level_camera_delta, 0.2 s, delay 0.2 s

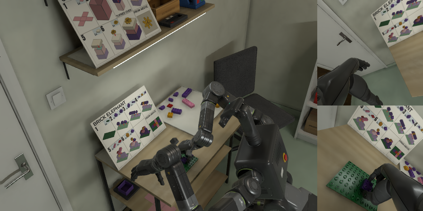R 59 1193 1083, 0 100 0, -79 0 61, 15, tips 18 25 124, 18 66 126, 6 45 63, -10 43 56, -22 41 51. L -105 986 792, 0 100 0, 91 0 -41, 96, tips 15 12 123, 21 -106 124, 4 -106 125, -13 -107 122, -28 -104 102. Base. Camera 2001, -4 61 79, 100 7 0

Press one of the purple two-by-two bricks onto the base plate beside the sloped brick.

R500499500500500500504t500497500i500504500m500500500r500500500l500500500 L500500500 B500500500
